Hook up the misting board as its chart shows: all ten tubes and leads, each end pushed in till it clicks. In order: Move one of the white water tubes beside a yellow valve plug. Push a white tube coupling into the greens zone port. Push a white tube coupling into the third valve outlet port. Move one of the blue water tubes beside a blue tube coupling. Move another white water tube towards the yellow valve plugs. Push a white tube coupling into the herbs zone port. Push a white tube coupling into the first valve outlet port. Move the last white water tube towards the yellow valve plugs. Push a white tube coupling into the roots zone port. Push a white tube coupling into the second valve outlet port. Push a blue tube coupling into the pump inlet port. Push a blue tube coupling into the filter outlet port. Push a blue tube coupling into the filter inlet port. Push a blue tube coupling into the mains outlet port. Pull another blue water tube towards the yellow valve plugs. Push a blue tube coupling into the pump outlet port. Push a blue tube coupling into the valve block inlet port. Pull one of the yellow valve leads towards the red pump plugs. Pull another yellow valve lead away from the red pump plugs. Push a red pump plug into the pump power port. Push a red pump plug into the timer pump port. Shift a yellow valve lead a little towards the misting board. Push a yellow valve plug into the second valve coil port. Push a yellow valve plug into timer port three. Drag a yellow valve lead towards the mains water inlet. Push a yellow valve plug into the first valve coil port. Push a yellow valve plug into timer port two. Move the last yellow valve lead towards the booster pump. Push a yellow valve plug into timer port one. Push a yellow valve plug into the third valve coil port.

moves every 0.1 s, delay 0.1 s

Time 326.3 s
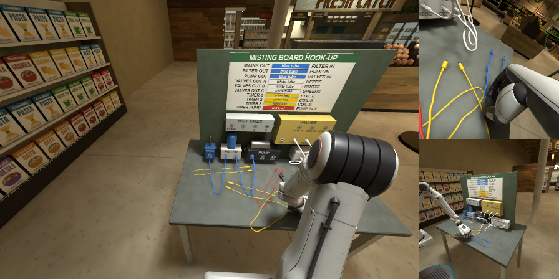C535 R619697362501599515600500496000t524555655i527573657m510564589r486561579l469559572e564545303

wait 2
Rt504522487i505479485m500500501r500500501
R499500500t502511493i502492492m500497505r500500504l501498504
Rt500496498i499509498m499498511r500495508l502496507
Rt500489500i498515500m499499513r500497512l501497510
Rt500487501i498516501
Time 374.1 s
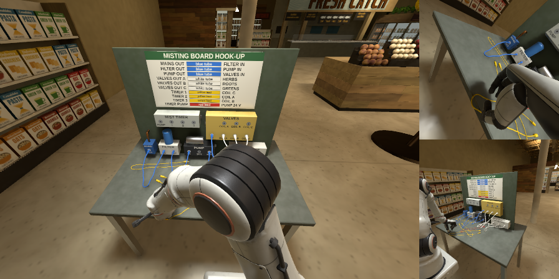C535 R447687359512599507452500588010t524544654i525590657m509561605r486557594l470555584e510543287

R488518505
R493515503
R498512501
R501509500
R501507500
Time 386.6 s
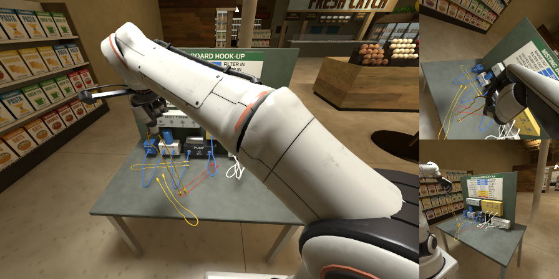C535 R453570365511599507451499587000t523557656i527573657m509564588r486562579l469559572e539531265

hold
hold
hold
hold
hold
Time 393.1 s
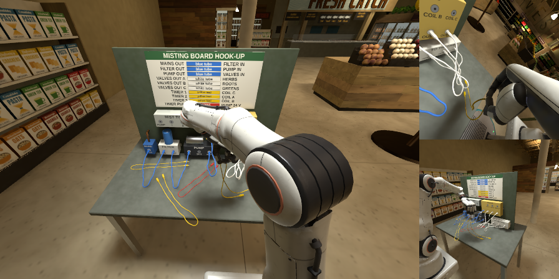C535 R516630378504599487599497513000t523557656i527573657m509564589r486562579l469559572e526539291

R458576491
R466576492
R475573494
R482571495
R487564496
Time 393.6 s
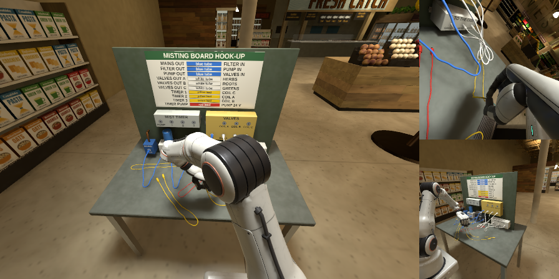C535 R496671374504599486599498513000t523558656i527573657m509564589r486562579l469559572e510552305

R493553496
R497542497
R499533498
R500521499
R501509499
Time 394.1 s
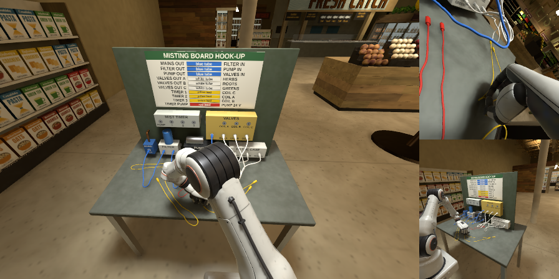C535 R493696373502599487599499513000t523558656i527573657m509564589r486562579l469559572e504561312

Rt505523486i504479485
Ri505478485
Rt506525485i505477484
R501501500t505521488i504482487m500500501r499499501l500500501
R502500501t502502497i500500497m500500503r500496504l501499502
R502499502500500499500t500480504i497523504m500500508r500498508l502496508
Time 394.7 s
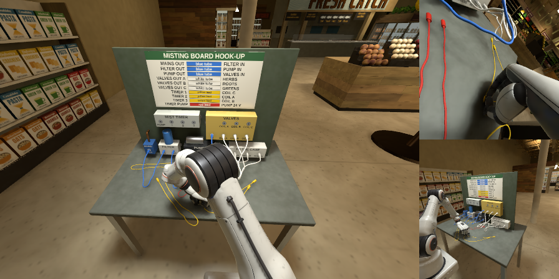C535 R492696373502599487599500513000t522557656i527573657m509564590r486561580l468559572e504561312

Rt498472505i496524505m500498509r500498508l501497511
Rt498472505i495531505m500499507
Rt498481502i497523502m500500503r500500503l500500505
R501501498t498488501i498517501m500500507r500500503l501500502
Rt499492501i499510501r500500503
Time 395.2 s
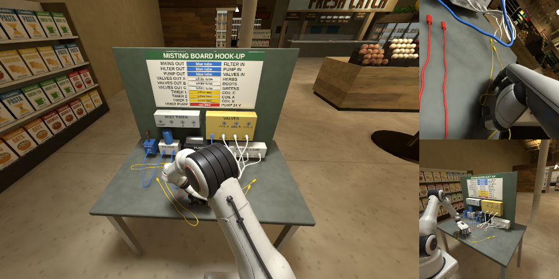C535 R493695374502599487599499513037t521527659i522608661m509563600r486558590l469556584e504561312

R502500499t499496501i499504501r500500503
Rt501498501i500500501r500499502
R501499499t502501500i500497501
R501497499t504502500i500496501r500499501
R501496499t502504500i500495500
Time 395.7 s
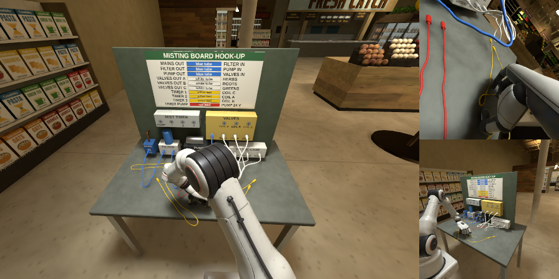C535 R493695373503599487599499513042t521523660i521612662m509562606r486557593l470556585e504560312

R501494499t501504500i501494500
R500492499t500504500i501495499
R500491500t499502500
R501487500
R501482499
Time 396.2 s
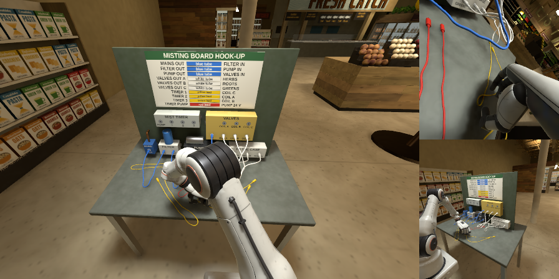C535 R493691373503599487599499513033t522529660i522605661m509562606r486557594l470556585e505558310

R501483499
R501491499
hold
hold
R496487499502498501500t501505494i501494495
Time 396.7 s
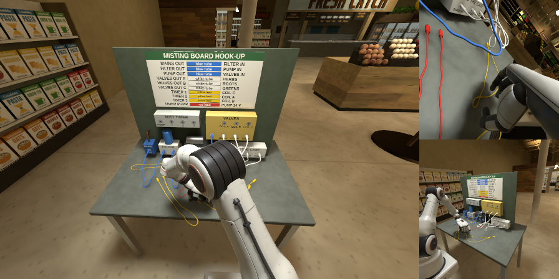C535 R493686373503599487599499513033t522529660i522605661m509562606r486557594l470556585e507556309

R491473499504495502500t502511494i502488495
R484460498507490504500t502510496i502489497
R478455498509486505500t502507499
R472456498511483506500t501503500i501496500
R470466498512481507500t500502500i500497500
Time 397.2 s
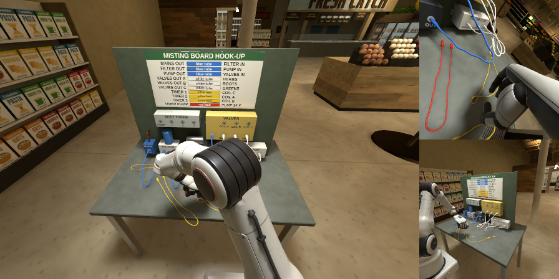C535 R484669374497600499595503530015t524541654i525592657m509562606r486557594l470556585e513544294

R470483499513480507500
R470499499513480507500t500499500
R471517499512481507500t500502499i500495498m500500498r500500499l500500499
R473529500512482507500t500501500i500499500m499500500r500501500l501500500
R478537499511484507500t500503499i500497499m500500499r500500499
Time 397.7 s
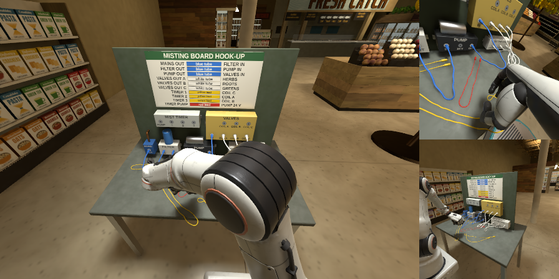C535 R467667375482597518577503563011t524543654i525588656m509562605r486557593l470556584e514540285

R483537498509486506500t500501501i500502501m500500501r500500501
R490531498506491504500
R495522498503495503500
R499512499
hold
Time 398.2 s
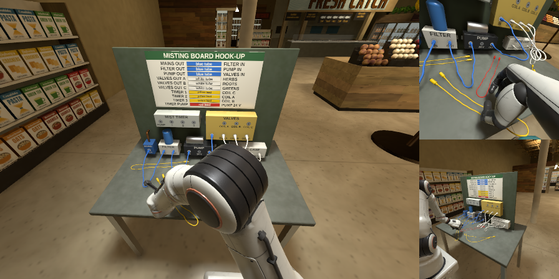C535 R458682374471593524564500577010t524544655i525589657m509562605r486557594l470556585e508544289

hold
hold
R499507511
R498515523
R498520527
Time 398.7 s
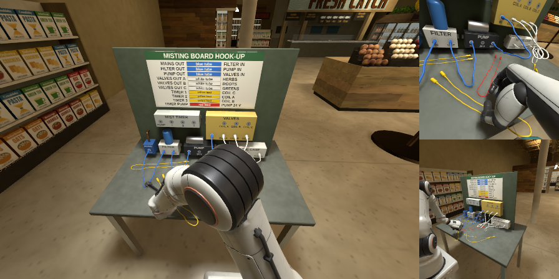C535 R458685378471592524564500577010t524544655i525589657m509562605r486557594l470556585e506547294

R499518525501500500500
R500515515
R500513504
R501510499
R501507499
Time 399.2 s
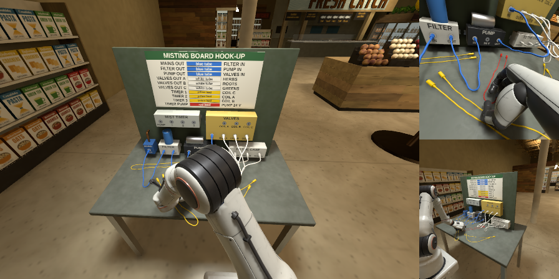C535 R457694386471593524564500577010t524544655i525589657m509562605r486557594l470556585e501553300

R501504499
hold
hold
hold
R501500500
R501501500
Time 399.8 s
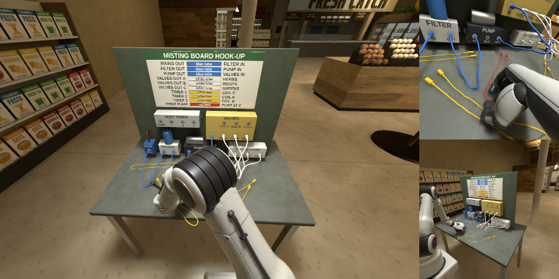C535 R457696386471592525564499577010t524544655i525589657m509562605r486557594l470556585e501554301

R501502499
R500502499
R500502499
R501499499
hold
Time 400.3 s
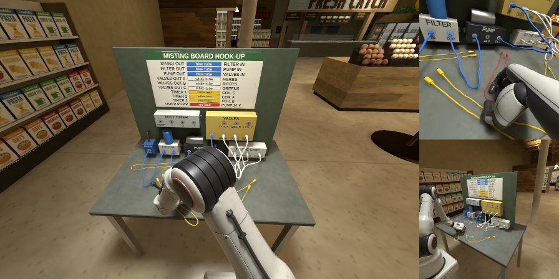C535 R457697386471592525564500577010t524544655i525589657m509562605r486557594l470556585e500555301

R501499500t500499500
hold
hold
hold
Rt500505500i500495500
hold
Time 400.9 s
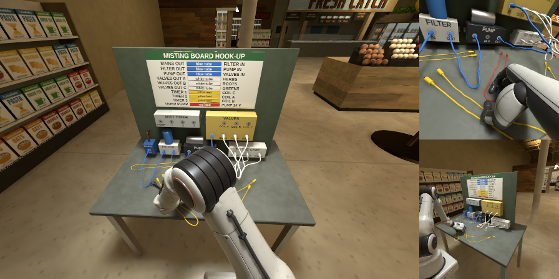C535 R457696386471592525564500577009t524545655i525588657m509562605r486557594l470556585e500555301

Ri500495500
Rt500503500i501494500
hold
Rt500503500i501494500
Rt500503500i500494500
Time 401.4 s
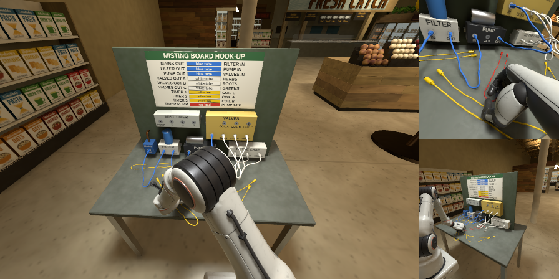C535 R457696386471592525564499577000t524550655i526580657m509562605r486557594l470556585e500555301

Rt500504500i500494500
Rt500504500i501494499
R501500499t500504500i501494498
Rt500504500
Rt500505500
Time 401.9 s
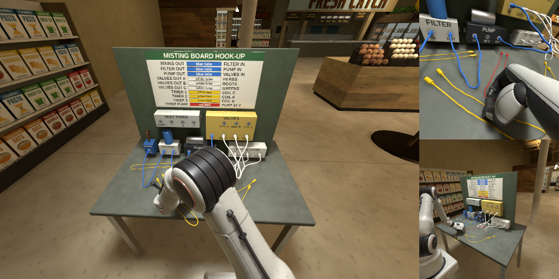C535 R457696386471592525564499577000t525555655i527573657m509562605r486557594l470556585e500555301

Rt500500499i500499500
Rt500502498i500497498m500500499r500500499l500500499
Rt500505497i501494496m500500495r500500496l500500496
R501499499r500500496
R501498499t501512494i502488493m500500495r500500496l501500496
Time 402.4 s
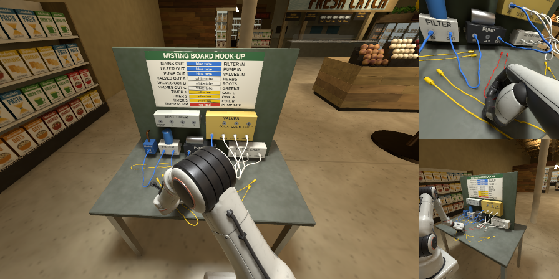C535 R457696386471592525564500577000t524555655i527572657m509562601r486557591l470556581e500555301

R500496500t503520490i504482488m500500496r500500496l501501496
R500490500t502523487i502479485m500500496r500500496
R501484499t503522488m500500496r500501496l500501497
R500473497i503480486m500500496r500501496l500501497
R500465495t506522487m500500496r499501496l500501497
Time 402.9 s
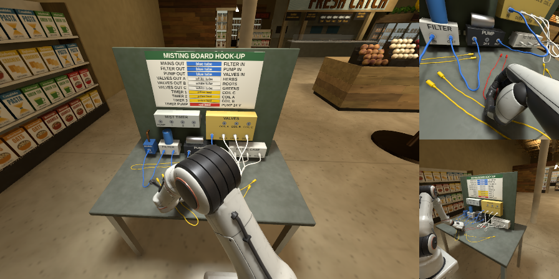C535 R457690386471592525564499577000t522558654i528570656m509562594r486557584l470557576e504551298

R499460494t504508496i501495496m500501497r499501497
R499459494t504509496m500501500r499502499l500501500
R499459494t504512494i501492494m500500502r500502501l500500501
R500459494t506522487i504482487m500501500r500502500l500501500
R502456496t505517491i504486491m500501496r500501496l500501497
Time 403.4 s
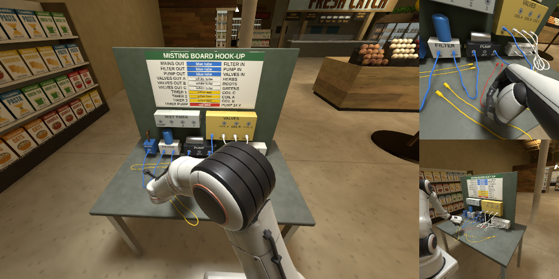C535 R457668383471592525564499577000t522558654i527572655m509563593r486560583l469558575e514541287

R503452499t504511494i503491494r500501496
R504450500t503506496i502496497m500501496r500501497l500501497
R505450500t502501498i499500499m500501496r500501497l500501497
R505449500t501498500i496504501m500501497r499502498l500501498
R505449500t501498500m500499503r500500502l501499502
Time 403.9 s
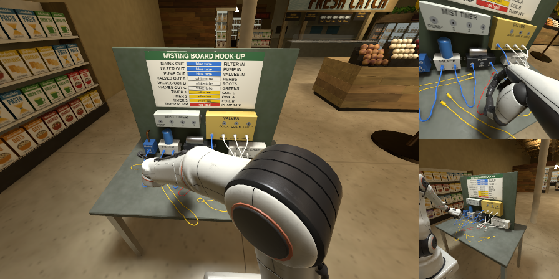C535 R458642382471592525564499577000t523556653i528574655m509565586r486561577l468560570e526535276

R510450502m500498507r500499505l501498505
R516452504t501502499i500499499m500498508r500498506l501497506
R520453505t502511494i502490494m500499505r500499505
R521453505t503519490i503482489m500500501r500500501l501500501
R521454504t503516491i503485490m500500496r500501496l501501497
